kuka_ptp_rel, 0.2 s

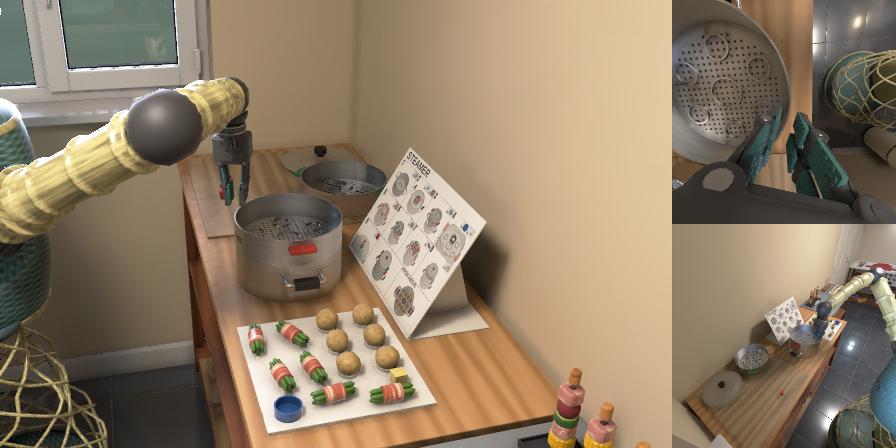R joints 143 50 49 124 -63 -76 4, 580 -220 208, 3 -1 -100, -82 58 -3, 19. Torso joints 579. Base. Camera -38 -1657 927, 47 76 -45, 86 -51 3

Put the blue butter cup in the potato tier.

PTP_REL {A1 0.01, A2 0.05, A3 -0.02, A4 0.01, A5 -0.01, A6 0.00, A7 -0.03}
SET_base({forward 7.3, left -0.2, turn_left -3.07})
